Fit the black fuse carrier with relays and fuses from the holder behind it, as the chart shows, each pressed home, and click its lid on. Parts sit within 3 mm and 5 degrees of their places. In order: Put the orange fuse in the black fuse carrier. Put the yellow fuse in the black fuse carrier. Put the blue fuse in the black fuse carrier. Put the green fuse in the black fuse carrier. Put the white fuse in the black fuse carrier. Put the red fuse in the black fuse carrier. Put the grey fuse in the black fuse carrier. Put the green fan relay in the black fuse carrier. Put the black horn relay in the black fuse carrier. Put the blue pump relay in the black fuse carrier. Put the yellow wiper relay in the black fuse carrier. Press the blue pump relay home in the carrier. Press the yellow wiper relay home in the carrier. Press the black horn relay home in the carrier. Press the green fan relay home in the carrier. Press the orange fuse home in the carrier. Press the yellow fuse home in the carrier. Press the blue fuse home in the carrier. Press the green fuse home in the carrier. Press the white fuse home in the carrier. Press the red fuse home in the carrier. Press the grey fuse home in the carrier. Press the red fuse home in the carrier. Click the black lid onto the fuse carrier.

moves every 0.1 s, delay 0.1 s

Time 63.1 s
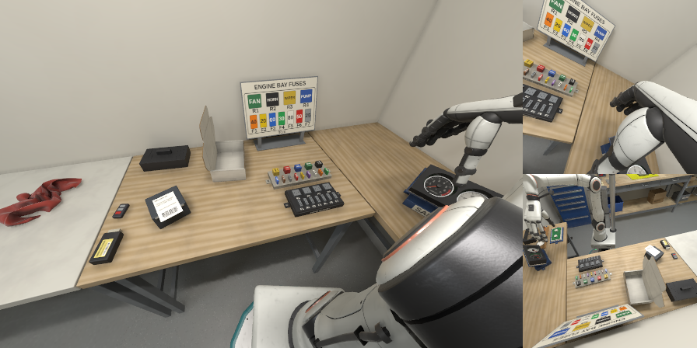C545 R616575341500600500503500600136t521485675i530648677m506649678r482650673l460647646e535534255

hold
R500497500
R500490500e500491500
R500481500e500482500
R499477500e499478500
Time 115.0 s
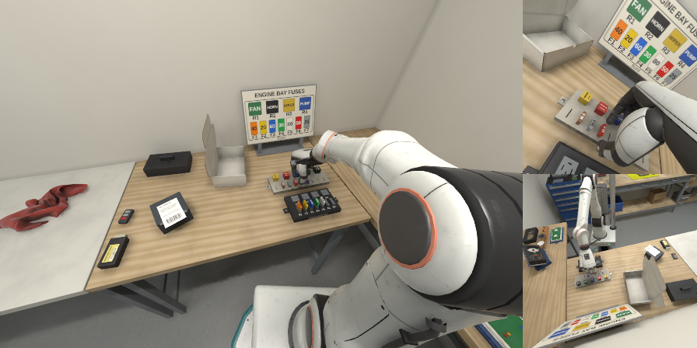C545 R538644389500600499477501597022t521537677i522597678m509562605r486557593l469555584e540535266

hold
hold
hold
hold
R499506504
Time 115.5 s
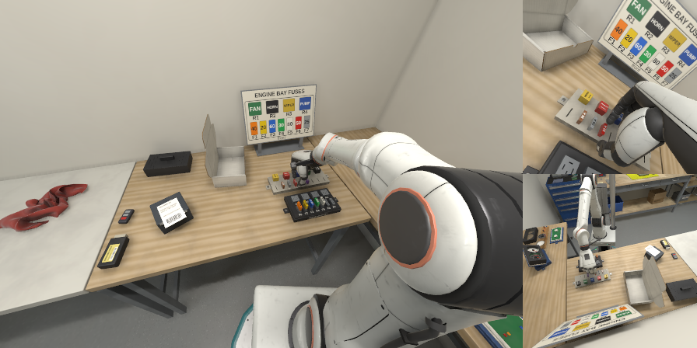C545 R539644389500600500477500597022t521537677i522597678m509562605r486557594l469555584e540534265

R498513507500501500500
R499515506
R500511502
R500505499
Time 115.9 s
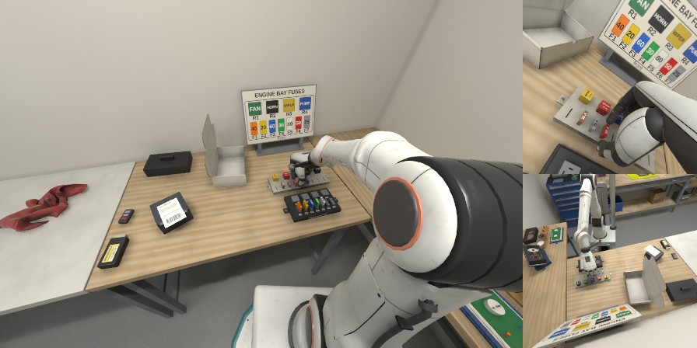C545 R538649391500600500478500598022t521536677i522597678m509562605r486557594l469555584e540535270

hold
hold
hold
Rt500505500i499496500
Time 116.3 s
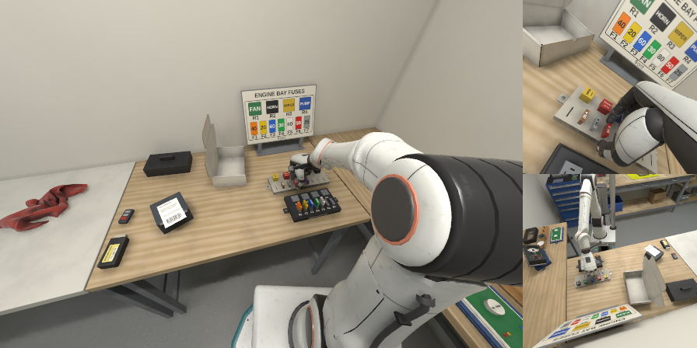C545 R538650391500600500478500598022t521536677i522597678m509562605r486557594l469555584e540535270

hold
Rt500505500i499496500
Rt500504500i500501500
Rt500504500i500501500
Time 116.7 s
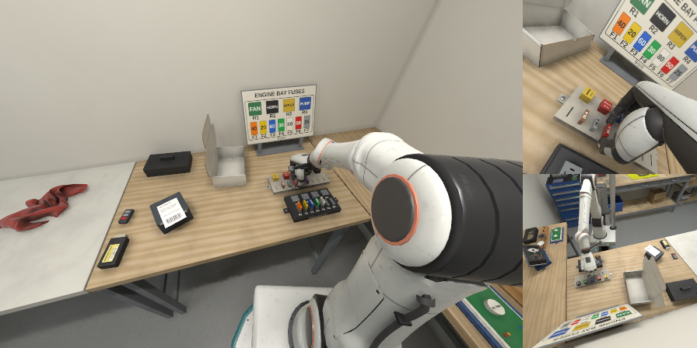C545 R538650391500600500478500598015t521542677i521595678m509562605r486557594l469555584e540535270

Rt500504500
Rt500504500
Rt500504500
Rt500504500
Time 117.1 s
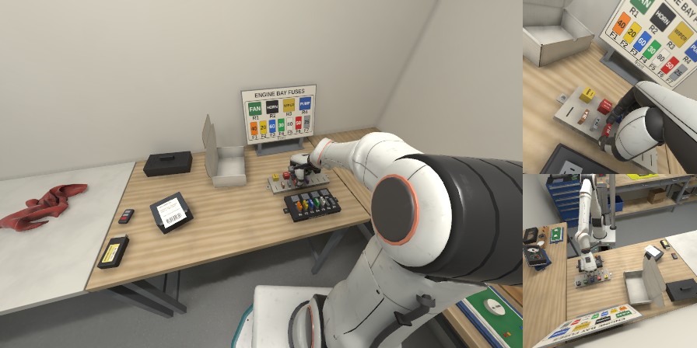C545 R538650391500600500478500598011t522547677i521596678m509562605r486557594l469555584e540535270

Rt500499500i500499500
Rt500508497i501488497m500500498r500501498l501501499
Rt502519494i503478494m500499495r500500496l501501496
Rt503528490i504472491r500500496
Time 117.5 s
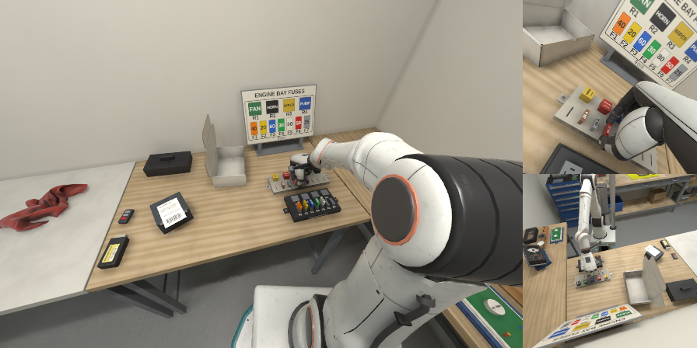C545 R538650391500600500478500598008t522548676i522593678m509562603r486557592l470556583e540535270

Rm500500495r500500496l501501496
Rm500500495r500500496l501501497
Rr500500496l501501497
Rm500500496r500501496l500501497
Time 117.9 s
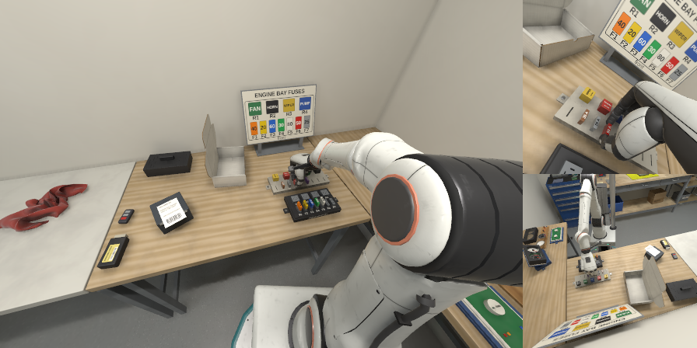C545 R538650391500600500478500598007t522549676i521593678m509562597r486557587l470557578e540535270

Rm500500496r500501496l500501497
hold
Rm500500496r499501496l500501497
R501496500
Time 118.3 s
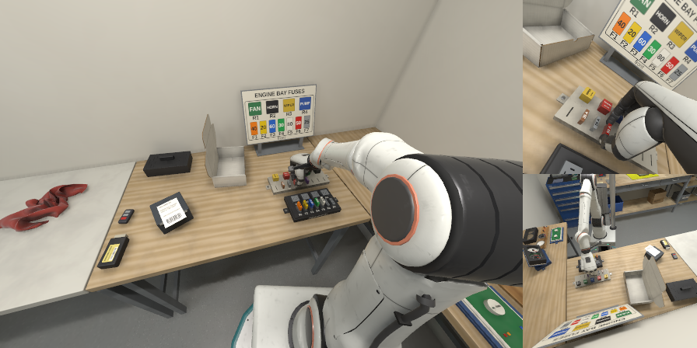C545 R538650391500600500478500598007t522549676i521593678m509562593r486558583l470558575e540535270

R501490500m500501497r499501497l500501497
R500482499m500502498r500502498
R500475499
R502467497
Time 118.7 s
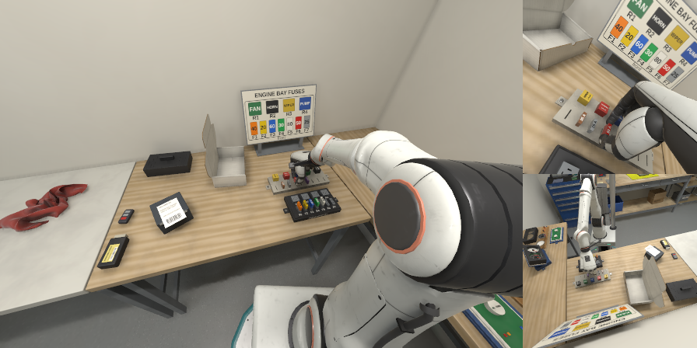C545 R538643391500600500478500598008t522549676i521593678m509564589r486560580l469559572e540535267

R507462493
R515465484
R525479473
R532493466
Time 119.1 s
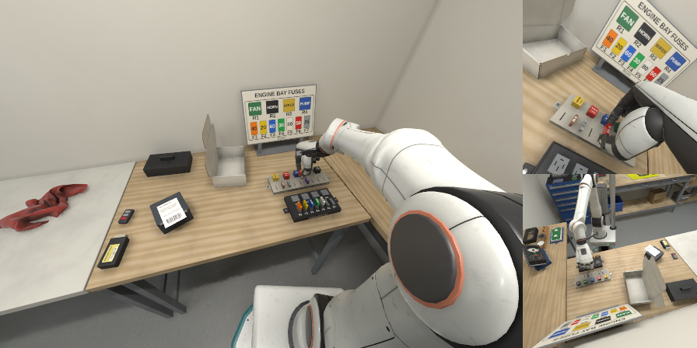C545 R544630385500600501478499598008t522549676i521593678m509564589r486560580l469559572e538534256

R535498464
R535500463
R534501463
R532507466
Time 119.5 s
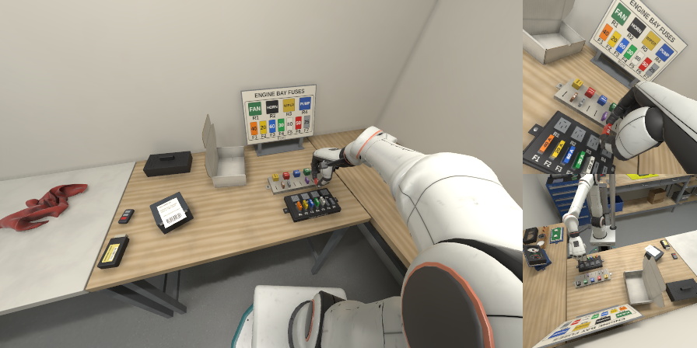C545 R559630369500600501478499598008t522549676i521593678m509564589r486560580l469559572e534535246

R527517472
R519523481
R509522490
R502516497
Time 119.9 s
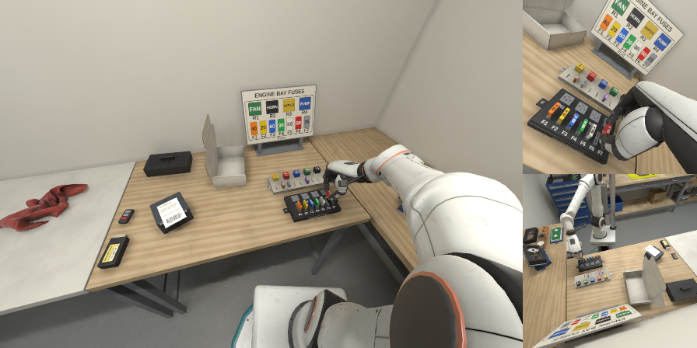C545 R567638361500600501478499598008t522549676i521593678m509564589r486560580l469559572e532535246

hold
R500501500
hold
hold
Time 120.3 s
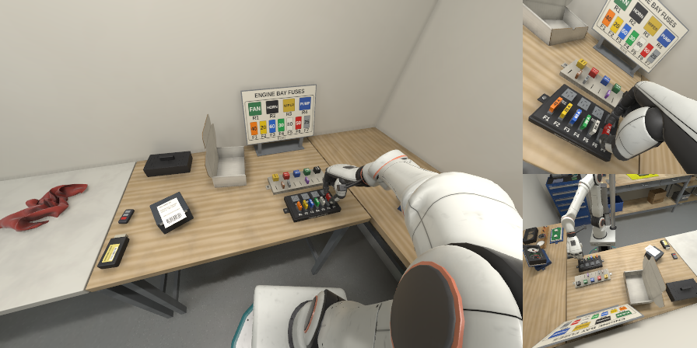C545 R567639361500600500478500598008t522549676i521593678m509564589r486560580l469559572e533535247

R501502500500499500500
R501504500500498500500
R501505500
R500505499500499500500
R500506499
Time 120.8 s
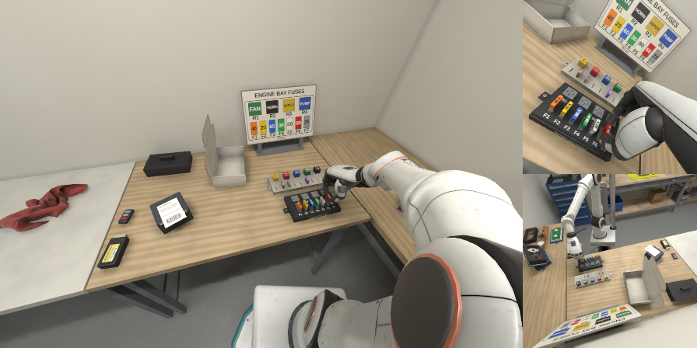C545 R568641361500600500476500597008t522549676i521593678m509564589r486560580l469559572e533535248

R500506500
R500507500
R500508499
hold
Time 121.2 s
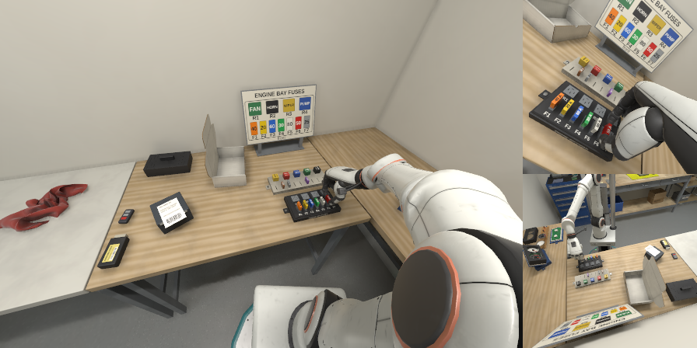C545 R568643361500600500476500597008t522549676i521593678m509564589r486560580l469559572e534535249

hold
hold
R499503499t501520493i503479494r499501500
R499501499t500507498i501493498r500501500
Rt500499500i500501500r500499500
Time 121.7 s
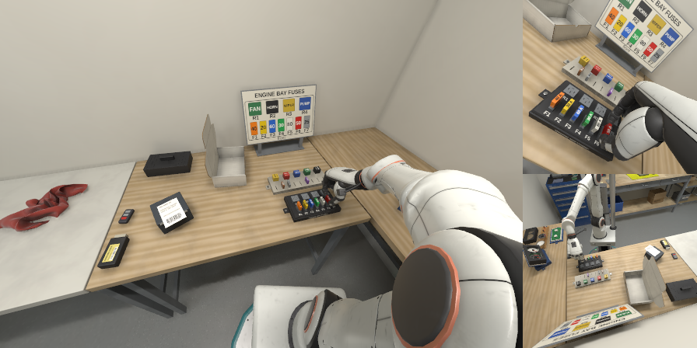C545 R568643361500600500476500597008t522549676i521593678m509564589r486560580l469559572e534535249

R499501500t500499500i500501500r500499500
R499499500t500498500i500501500
R500497500t500498500i500502500
R500491499t500494500i500504500m500499502r500500502l500499502
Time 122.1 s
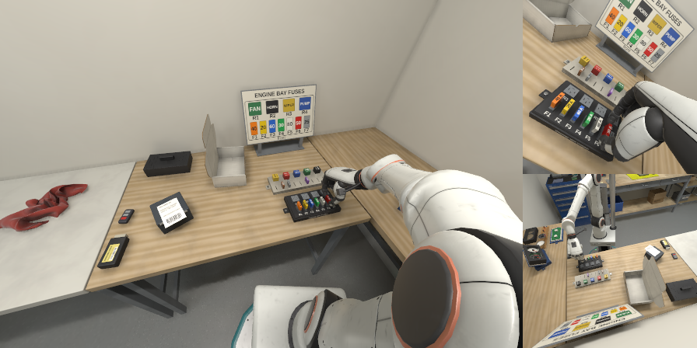C545 R567643361500600500476500597012t521546676i521596678m509564589r486559580l469559572e534535249

R499486500t500490500i500505500m500499508r500497504
R493482505t500492500i500502500m500497510r500498508l500499506
R484481512i500499500m499498510r500499506l502496506
R473487520i500496500m499500508r500500504l501498508
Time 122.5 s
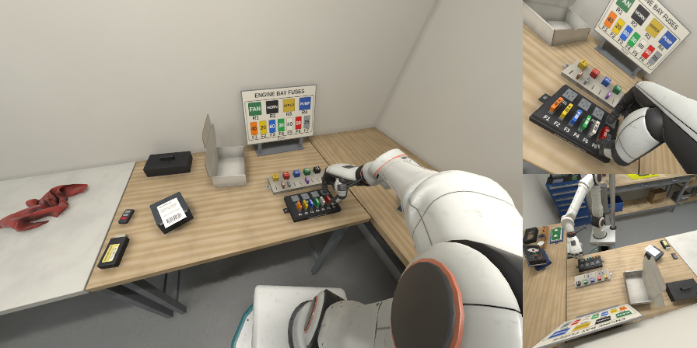C545 R565637363500600500476500597022t521537676i521600678m510561598r486557586l469558576e533535246

R465494526r500500503
R460498529m500501503r500500503l500501504
R459499530t500499500i500499500m500501502r500500503l500500503
R460500529501501501500r500500503
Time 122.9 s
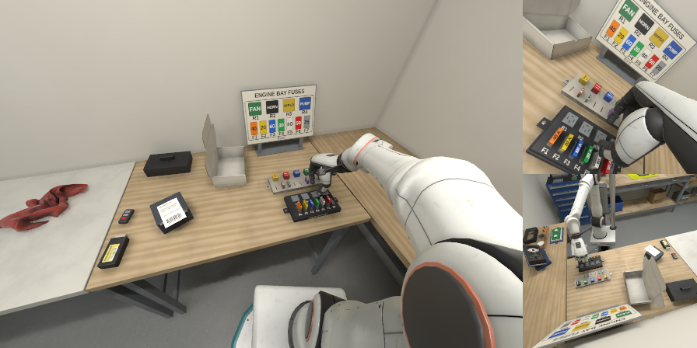C545 R550634374501600499476501597021t521537676i521597678m509561604r486557590l469556583e537534250

R461502528r500500503l501499501
R466510525m500500501
R472519520
R485521510
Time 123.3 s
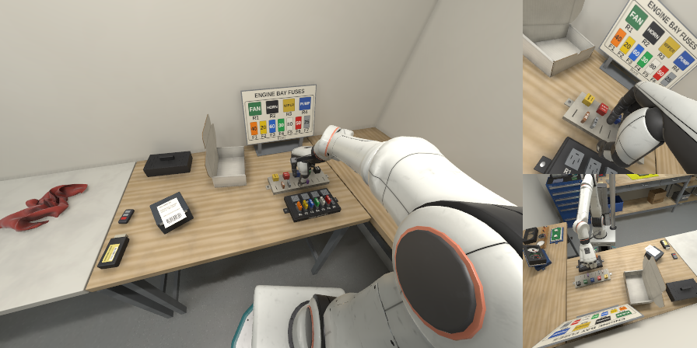C545 R534637385500600499477501597022t521536676i521597678m509562605r486557593l470555585e539534260

R495519503
R501511499
R501504499501501500500
R501499499
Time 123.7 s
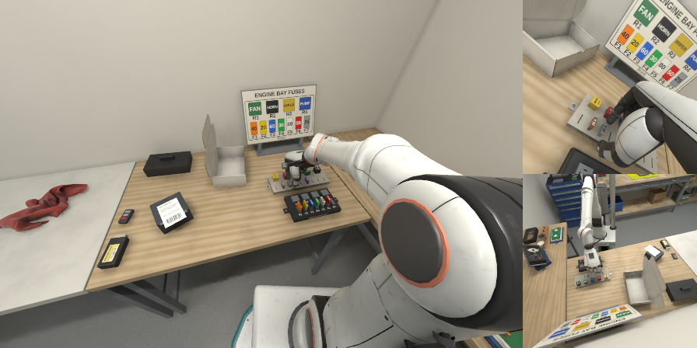C545 R531644387500600500477500597022t521536676i521597678m509562605r486557593l470555585e539534263

hold
hold
hold
R499507504
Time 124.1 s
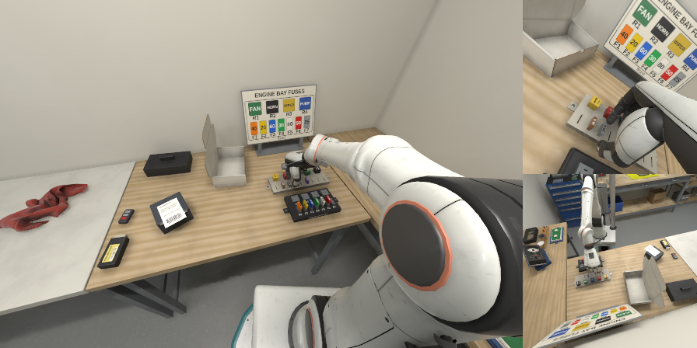C545 R531644387500600500477500597022t521536676i521597678m509562605r486557593l470555585e539534263

R498513507
R498515505500501500500
R500511501
hold
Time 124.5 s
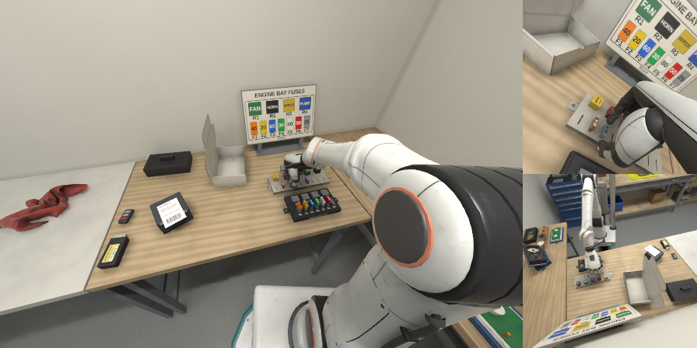C545 R530649389500600500478500598022t521536676i521597678m509562605r486557593l470555585e539535267

R501501499
hold
hold
Rt500504500i500496500
hold
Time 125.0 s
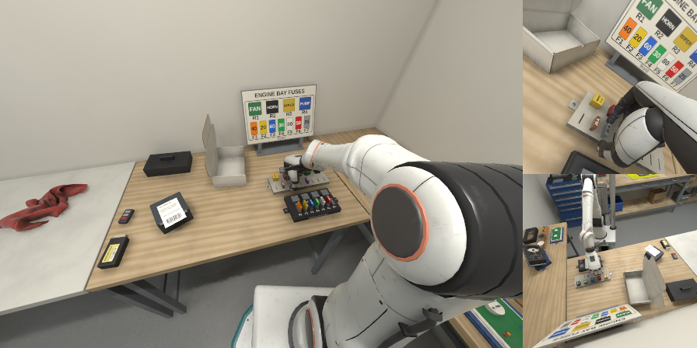C545 R531650389500600500478500598022t521536676i521597678m509562605r486557593l470555585e539535268

Ri500495500
Rt500503501i500501500
Ri500501500
Rt500503500
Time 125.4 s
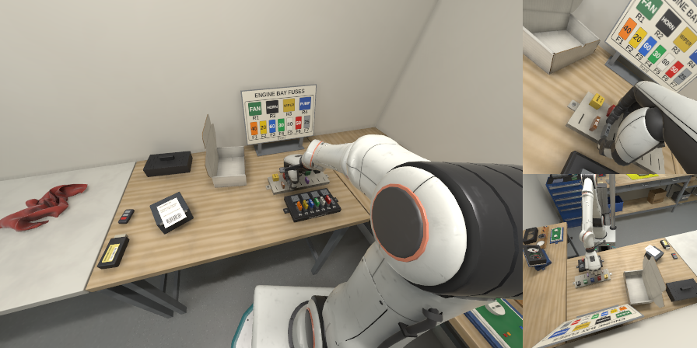C545 R531650389500600500478500598017t521541677i522596678m509562605r486557593l470555585e539535268

Rt500505500
Rt500506500
hold
Rt500505500
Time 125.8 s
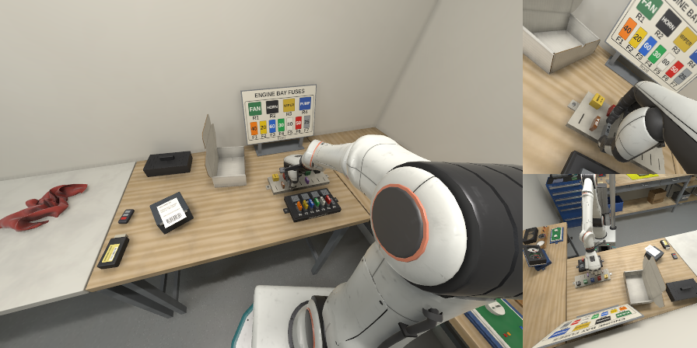C545 R531650389500600500478500598012t521546677i522596678m509562605r486557593l470555585e539535268

Rt500505500
Rt500501499i500498499
Rt501510496i501488497m500500498r500500498l500501498
Rt502519493i503477494m500499495r500500496l501500496
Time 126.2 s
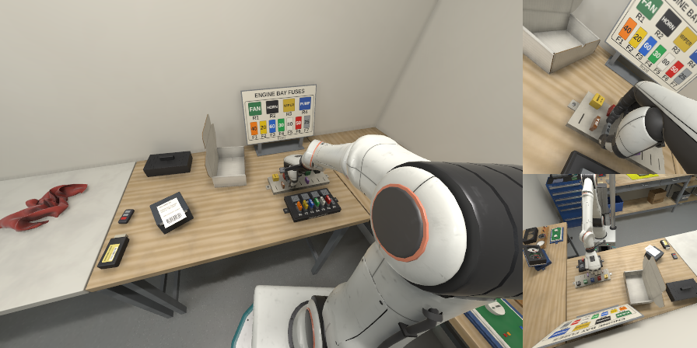C545 R531650389500600500478500598009t521548677i522596678m509562605r486557593l470555585e539535268

Rt503528490i504472492r500500496
Rm500500495r500500496l501501496
Rm500500495r500500496l501501496
Rr500500496
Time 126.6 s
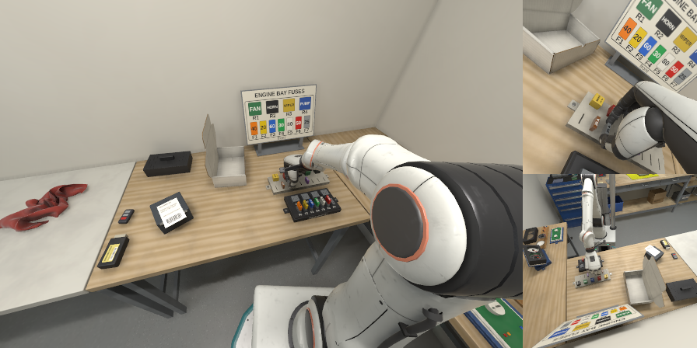C545 R531650389500600500478500598006t522550676i522594678m509562599r486557588l470556580e539535268

Ri504473491m500500496r499501496l500501497
Rm500500496r499501496l500501497
hold
Ri503473491m500500496r500501497l500501497
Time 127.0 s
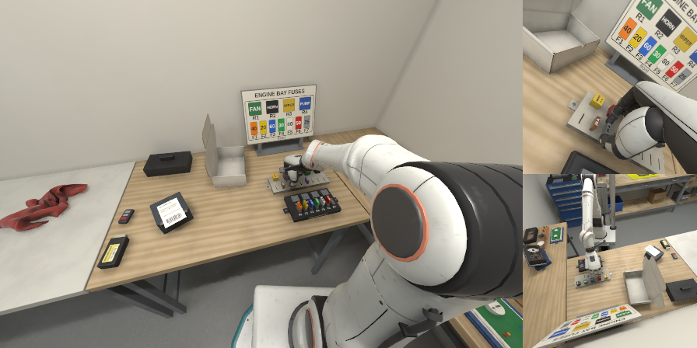C545 R531650389500600500478500598006t522550676i523594678m509562594r486558583l470557576e539535268

R500495500
R500489499m500501497r500502498l500501498
R500480499
R500471499m500502498r499502499l500501499
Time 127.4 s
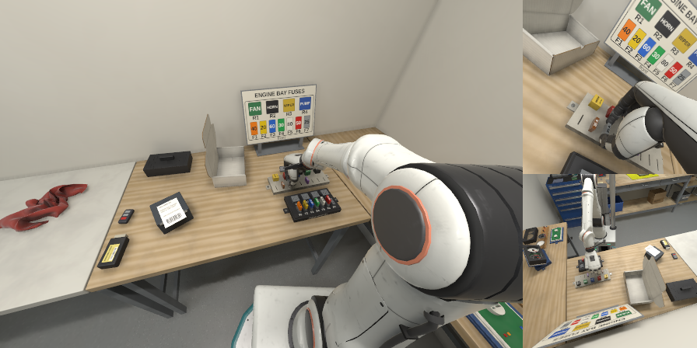C545 R530647389500600500478500598007t522550676i522594678m509562590r486559581l469559573e539534265

R506463497
R516461490r499502499
R528470482
R539484475
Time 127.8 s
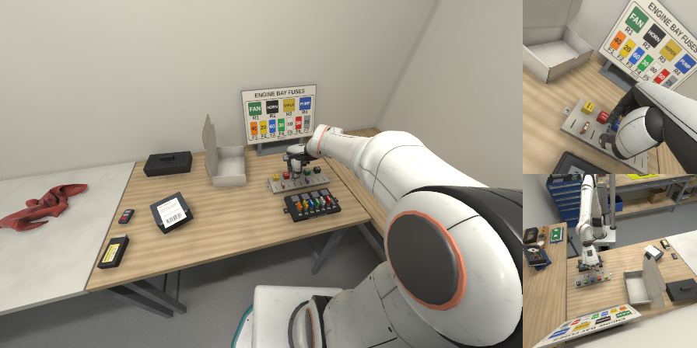C545 R535632387500600501478499598008t522550676i522594678m509564589r485561580l469559573e538534256

R545496471499499500500
R547500470
R546501471
R547501471
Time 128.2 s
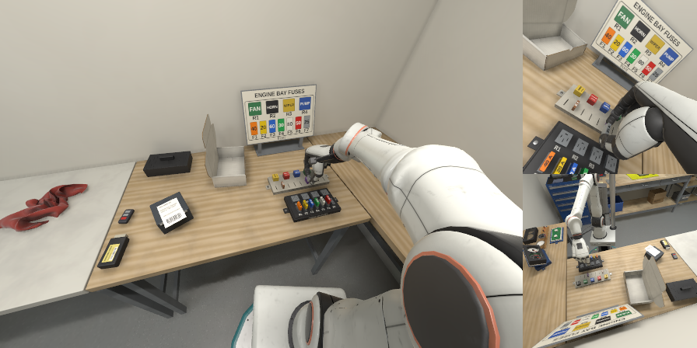C545 R554630375500600501478499597008t522550676i522594678m509564589r485561580l469559572e535535248

R544505472
R540514475
R529521482
R514523491
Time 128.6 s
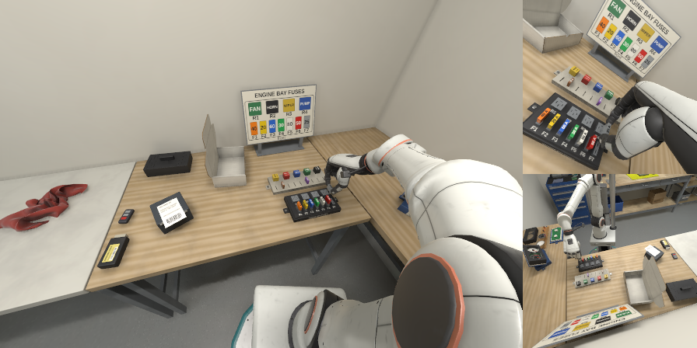C545 R572634364500600501478499597008t522550676i522594678m509564589r485561580l469559572e534534250

R503518497
R501509499
hold
hold
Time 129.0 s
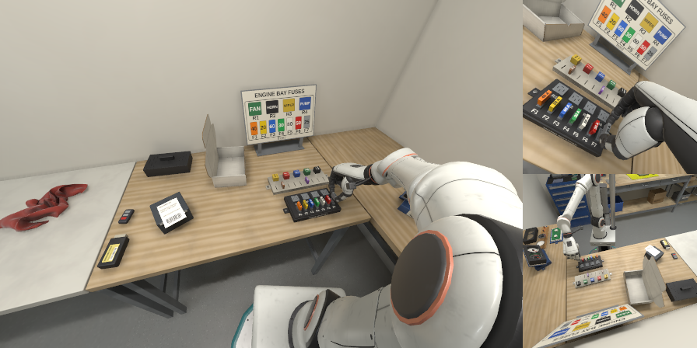C545 R574639362500600500478500597008t522550676i522594678m509564589r485561580l469559572e535534251

hold
R500502499
R500504499500499500500
R500505500
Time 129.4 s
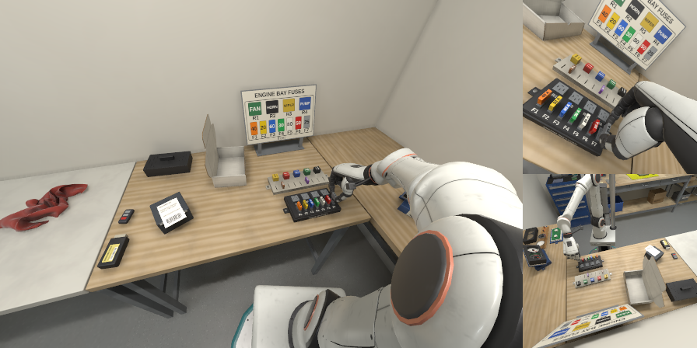C545 R574640362501600500477500597008t522550676i522594678m509564589r485561580l469559572e535534252

R500506500
R500506500
R500506499
R500506499
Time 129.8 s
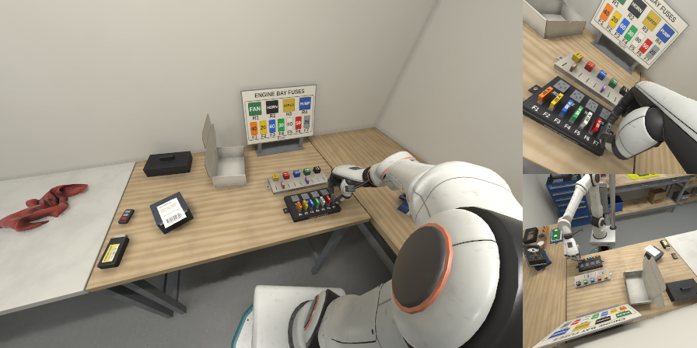C545 R574643362500600500477500597008t522550676i522594678m509564589r485561580l469559572e536534253

R500507499
R500507499
hold
hold
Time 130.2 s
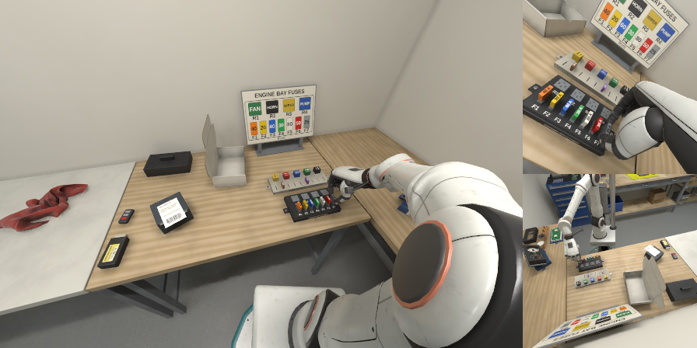C545 R574644363500600500477500597008t522550676i522594678m509564589r485561580l469559572e536534253

R500502499t501513496i502486497
R499500500t500499500i500499500
Ri500501500
R500500499t500499500i500502500
R500498499t500499500i500502500
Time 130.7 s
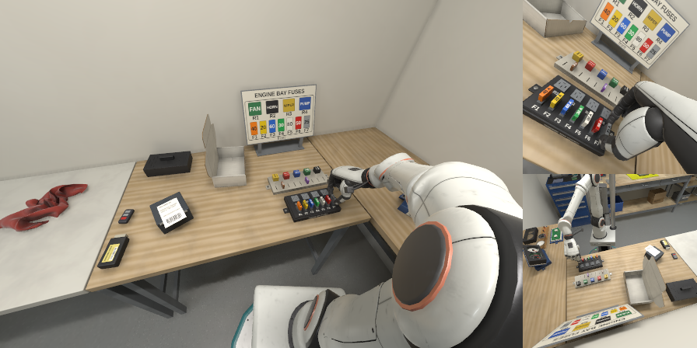C545 R574644363500600500477500597011t521548676i521596678m509564589r485561580l469559572e536534253

R500495500t500498500i500502500
R500490500t500490500i500505500m500499506r500497504l501498503
R499485502t500490500i500504500m500499508r501496505l500498504
R496482512i500502500m500499508r500497509l501497508
